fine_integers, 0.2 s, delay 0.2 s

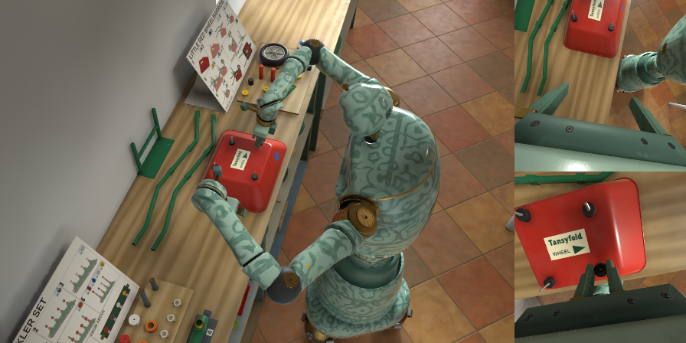R 483 -105 960, 18 0 -98, 1 -100 0, 21. L 469 291 1107, 0 -43 -90, -100 1 0, 110. Base. Camera 139 1039 2391, 17 -57 -80, -96 -29 0
48267,-10501,95973,31279,157,2790,2146,46881,29061,110735,19681,-19861,4426,11000,0,0,0

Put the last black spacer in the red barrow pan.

48266,-10491,95671,31286,146,2788,45,46885,29036,110742,19682,-19862,4425,11000,2,2,1
